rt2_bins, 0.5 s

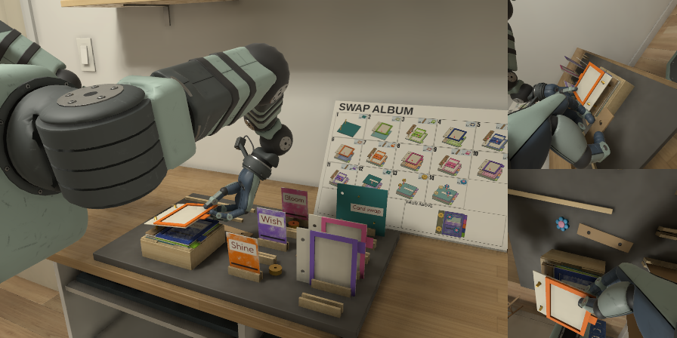R 463 -56 101, -77 61 -18, 7 -20 -98, 0, tips 13 33 105, 18 42 106, 4 43 106, -10 39 102. L 445 116 122, 13 -1 -99, 2 100 -1, 9, tips 15 -23 91, 15 -54 92, 5 -37 56, -8 -35 51. Base. Camera -209 -526 470, 83 45 -33, 47 -88 -3

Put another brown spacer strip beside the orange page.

0 128 130 126 118 124 126 255 128 128 128 128 128 128 128 128 128 128 128 128 128 128 128 128 128 128 238 128 128 128 128 128 128 128 128 128 128 128 128 128 128 128
